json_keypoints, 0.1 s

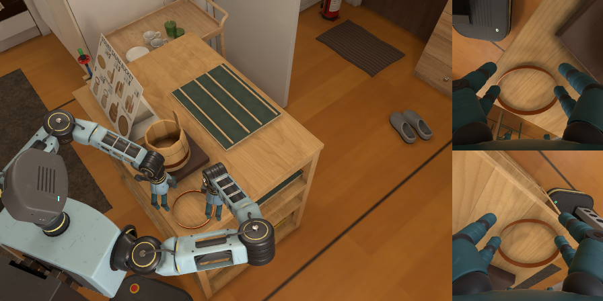R 404 -271 78, 0 5 -100, -99 -13 -1, 80, tips 19 -48 131, 19 48 131, -19 48 131, -19 -48 131. L 375 -80 82, 1 -4 -100, 99 15 0, 79, tips 18 47 131, 19 -48 131, -19 -48 131, -19 47 131. Base. Camera -144 -574 1328, 52 23 -82, 35 -94 -5
{"right": {"points": [403.8, -277.0, 197.6, 453.2, -264.6, 78.1, 354.5, -277.8, 77.5], "thumb": [18.6, -48.1, 131.2], "index": [18.6, 47.7, 131.3], "middle": [-18.6, 47.6, 131.4], "ring": [-18.6, -47.8, 131.1]}, "left": {"points": [374.2, -75.0, 202.2, 423.8, -72.3, 82.3, 326.0, -87.1, 82.3], "thumb": [18.4, 47.5, 130.8], "index": [18.6, -47.7, 131.1], "middle": [-18.6, -48.3, 131.2], "ring": [-18.6, 47.3, 131.5]}, "base": [0.0, 0.0, 0.000]}

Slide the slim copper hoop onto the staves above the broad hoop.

{"right": {"points": [402.3, -276.2, 186.9, 451.8, -264.9, 67.2, 352.8, -278.9, 66.7], "thumb": [18.6, -48.2, 131.2], "index": [18.6, 48.6, 131.1], "middle": [-18.6, 47.4, 131.3], "ring": [-18.6, -47.4, 130.9]}, "left": {"points": [372.8, -75.9, 187.5, 422.8, -73.0, 67.7, 324.4, -86.9, 67.5], "thumb": [18.4, 48.1, 130.5], "index": [18.6, -48.0, 131.0], "middle": [-18.6, -48.3, 131.3], "ring": [-18.6, 47.3, 131.4]}}
